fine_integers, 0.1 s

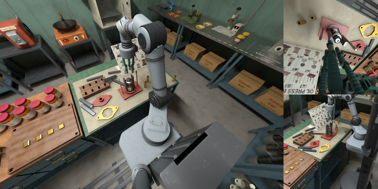R 523 -110 232, 2 1 -100, -88 47 -1, 33. Base. Camera -3 129 746, 46 -31 -83, -56 -83 0
52341,-11037,23228,-16070,26779,15,3260,0,0,0

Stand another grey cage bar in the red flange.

57061,-9023,22228,-18279,25421,-20,4453,-6,-20,1
